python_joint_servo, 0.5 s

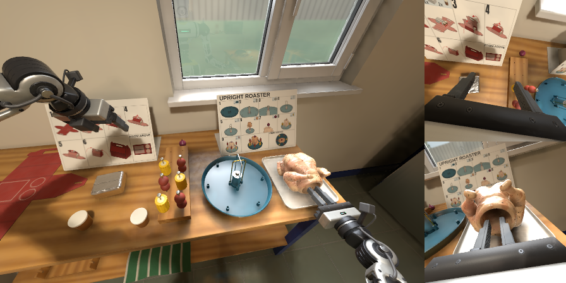R joints -16 14 19 94 -80 32 -87, 454 -338 59, 95 26 -17, 26 -97 0, 20. L joints 69 79 -60 116 -110 79 45, 465 371 284, 50 6 -87, 14 -99 1, 84. Torso joints 475. Base. Head 6 41. Camera 124 9 556, 75 8 -66, 11 -99 0
right.servo_j([-0.283, 0.240, 0.335, 1.647, -1.392, 0.566, -1.522])
right.gripper.move(0.020)
left.servo_j([1.212, 1.377, -1.049, 2.032, -1.917, 1.372, 0.779])
left.gripper.move(0.084)
torso.move(0.475)
base.move(0.000, 0.000, 0.000)
head.move(0.108, 0.718)

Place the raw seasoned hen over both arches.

right.servo_j([-0.141, 0.244, 0.258, 1.522, -1.435, 0.523, -1.515])
